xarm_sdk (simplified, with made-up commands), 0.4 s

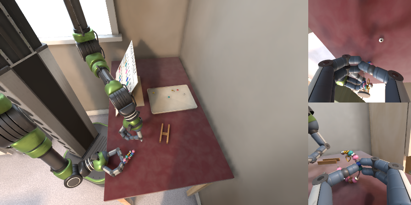R 442 -152 50, 96 26 13, 26 -96 -2, 4, tips 0 -11 128, 12 9 131, -12 11 130. L 415 -42 63, -12 -26 -96, 99 0 -12, 0, tips 0 6 128, 12 -5 130, -12 -4 130. Base. Camera 625 -303 732, -20 61 -77, 94 35 2
right.set_servo_cartesian([441.7, -151.7, 49.8, -8.0, -82.4, -156.9])
right.set_gripper_position(24)
right.move_thumb(0.0, -10.7, 128.4)
right.move_index(11.5, 9.2, 131.4)
right.move_middle(-11.5, 10.8, 130.3)
left.set_servo_cartesian([415.2, -42.4, 62.9, -172.6, 15.1, 91.7])
left.set_gripper_position(0)
left.move_thumb(0.0, 5.7, 128.3)
left.move_index(11.5, -4.9, 129.9)
left.move_middle(-11.5, -4.2, 130.0)
base.move(0.0, 0.0, 0.0)

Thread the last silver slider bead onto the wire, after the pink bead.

right.set_servo_cartesian([442.4, -152.5, 49.1, -8.1, -82.4, -156.7])
right.set_gripper_position(0)
right.move_thumb(0.0, -7.6, 127.4)
right.move_index(11.5, 8.2, 130.0)
right.move_middle(-11.5, 2.7, 124.5)
left.set_servo_cartesian([466.7, -81.1, 62.7, -173.6, 8.4, 78.0])
left.move_thumb(0.0, 5.3, 127.3)
left.move_index(11.5, -4.7, 129.3)
left.move_middle(-11.5, -3.8, 129.4)
base.move(0.0, 0.1, 0.0)
